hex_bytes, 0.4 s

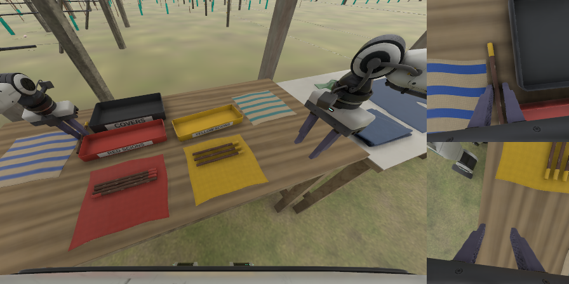R 296 351 286, 0 100 0, -34 0 94, 54. L -576 448 434, -7 98 20, 93 -1 36, 21. Base. Head 0 49. Camera 464, 0 75 66, 100 0 0

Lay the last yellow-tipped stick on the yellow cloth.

80080080080080080094B8008008008077FE7FEDB2800800800800800
